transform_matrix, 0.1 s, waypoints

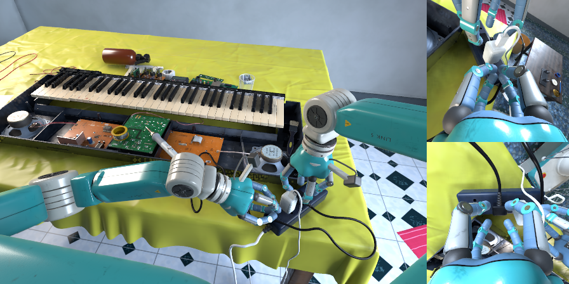R 460 -329 72, -2 0 -100, -3 100 0, 38, tips 0 -26 123, 25 0 123, 0 25 124, -25 0 123. L 405 -266 55, 15 -85 -50, -34 -52 79, 7, tips 0 11 123, 11 0 123, 0 -10 123, -11 0 123. Camera 36 -194 559, 74 13 -66, 18 -98 2
right matrix: -0.999 -0.027 -0.023 0.460 -0.027 1.000 -0.002 -0.329 0.023 -0.001 -1.000 0.072; gripper: 0.038; thumb: 0.000 -0.026 0.123; index: 0.025 0.000 0.123; middle: 0.000 0.025 0.124; ring: -0.025 0.000 0.123
left matrix: 0.930 -0.338 0.147 0.405 -0.054 -0.518 -0.854 -0.266 0.365 0.786 -0.500 0.055; gripper: 0.007; thumb: 0.000 0.011 0.123; index: 0.011 0.000 0.123; middle: 0.000 -0.010 0.123; ring: -0.011 0.000 0.123

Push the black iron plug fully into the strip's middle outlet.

right matrix: -0.999 -0.022 -0.024 0.461 -0.022 1.000 0.000 -0.330 0.024 0.001 -1.000 0.071; gripper: 0.039; thumb: 0.000 -0.026 0.124; index: 0.026 0.000 0.124; middle: 0.000 0.026 0.124; ring: -0.026 0.000 0.123
left matrix: 0.929 -0.339 0.149 0.405 -0.052 -0.519 -0.853 -0.267 0.366 0.785 -0.499 0.051; gripper: 0.015; index: 0.010 0.000 0.123; middle: 0.000 -0.018 0.126; ring: -0.010 0.000 0.123
